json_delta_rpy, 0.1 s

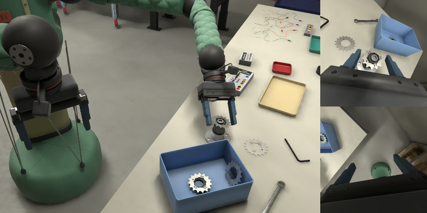R 887 -9 244, 0 0 -100, 0 -100 0, 110. L 879 448 73, 78 -31 -55, -26 -95 17, 71. Camera 1383 -39 690, -67 37 -64, 48 88 1

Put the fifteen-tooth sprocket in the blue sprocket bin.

{"left": {"grip": 0.57}}
